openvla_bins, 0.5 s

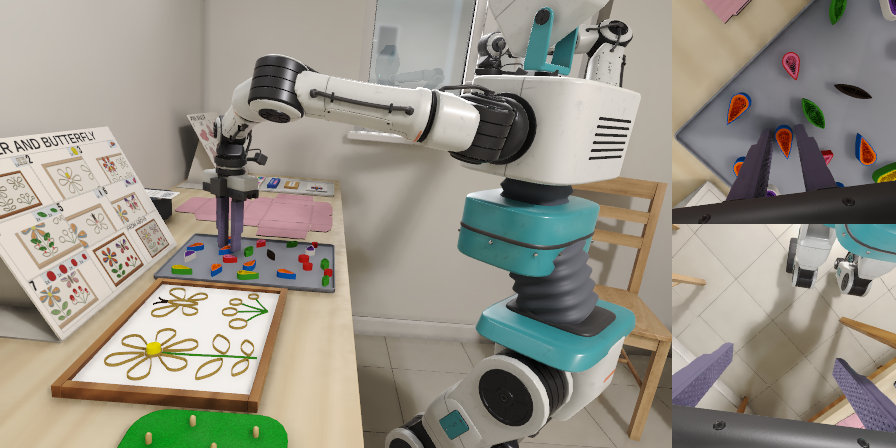R 376 -206 1159, -9 96 28, -75 12 -65, 128. L -248 46 992, -8 96 28, 84 22 -50, 29. Base. Camera 370, 9 -96 -28

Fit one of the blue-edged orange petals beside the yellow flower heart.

128 128 128 128 128 128 255 129 118 123 128 126 127 40 128 128 128
